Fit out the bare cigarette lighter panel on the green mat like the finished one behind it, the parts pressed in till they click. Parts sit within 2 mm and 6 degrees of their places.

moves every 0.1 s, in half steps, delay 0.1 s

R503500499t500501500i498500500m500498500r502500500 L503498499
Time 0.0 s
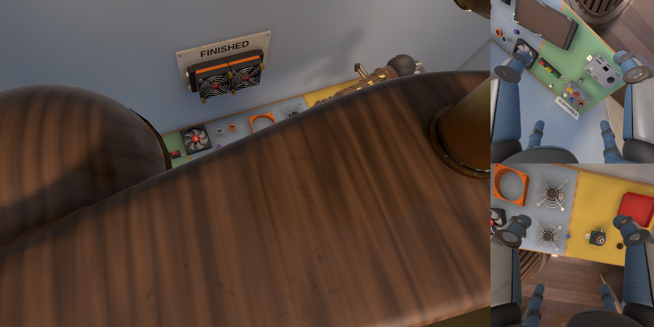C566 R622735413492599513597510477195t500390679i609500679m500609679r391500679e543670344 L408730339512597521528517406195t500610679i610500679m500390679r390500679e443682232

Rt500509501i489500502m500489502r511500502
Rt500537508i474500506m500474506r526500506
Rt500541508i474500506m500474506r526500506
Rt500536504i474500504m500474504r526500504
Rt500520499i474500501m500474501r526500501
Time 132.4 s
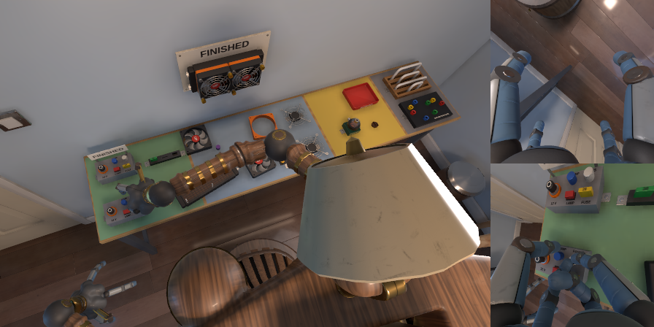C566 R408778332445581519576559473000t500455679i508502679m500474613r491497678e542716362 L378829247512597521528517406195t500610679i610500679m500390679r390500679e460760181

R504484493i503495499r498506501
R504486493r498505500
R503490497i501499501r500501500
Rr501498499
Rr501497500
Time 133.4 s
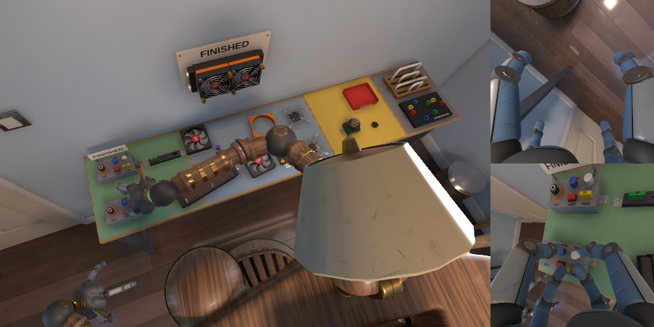C566 R412772331445581519576559473041t500461679i535500679m500522672r465500679e543713364 L378829247512597521528517406195t500610679i610500679m500390679r390500679e460760180

R571442475504500512500i503500500r497500500
R574442474504500512500
R568446474505500510500
R561454476504500508500
R546464482503500505500
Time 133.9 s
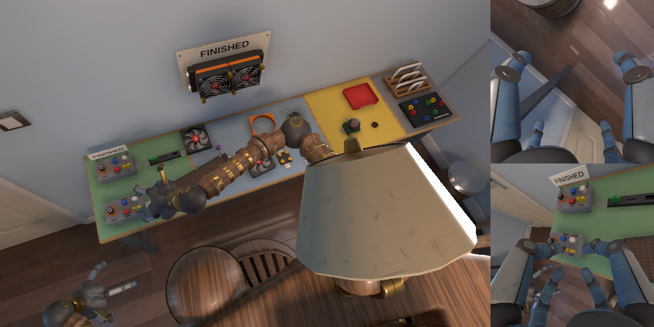C566 R430756324436574522569568476059t500461679i540500679m500540679r460500679e556712372 L378829247512597521528517406195t500610679i610500679m500390679r390500679e460760180

R531474489501500504500
R517486493
hold
hold
hold
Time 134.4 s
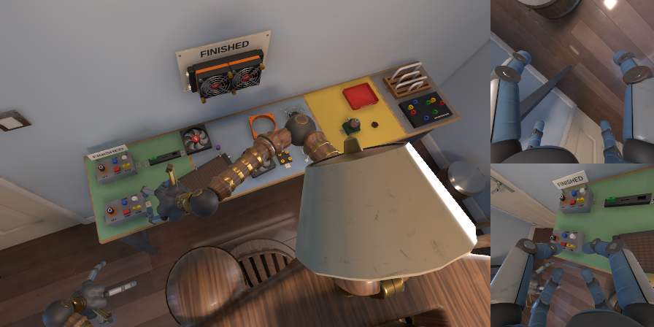C566 R435752322434572523568570476059t500461679i540500679m500540679r460500679e560712375 L378829247512597521528517406195t500610679i610500679m500390679r390500679e460760180

hold
hold
hold
hold
hold
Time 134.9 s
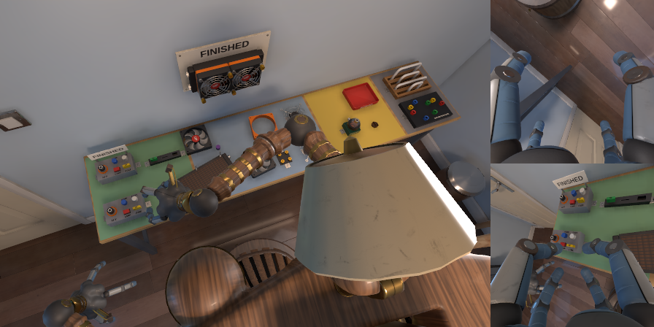C566 R435752322434572523568570476059t500461679i540500679m500540679r460500679e560712375 L378829247512597521528517406195t500610679i610500679m500390679r390500679e460760180

hold
hold
hold
hold
hold
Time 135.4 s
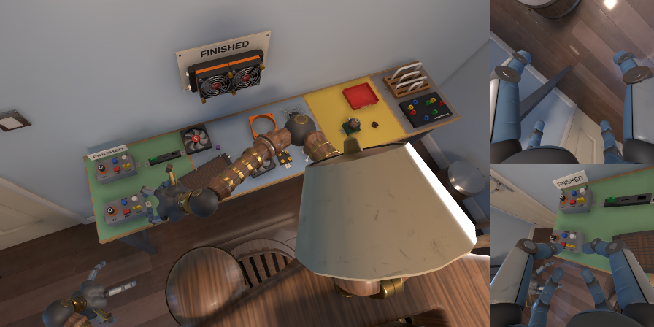C566 R435752322434572523568570476059t500461679i540500679m500540679r460500679e560712375 L378829247512597521528517406195t500610679i610500679m500390679r390500679e460760180

done
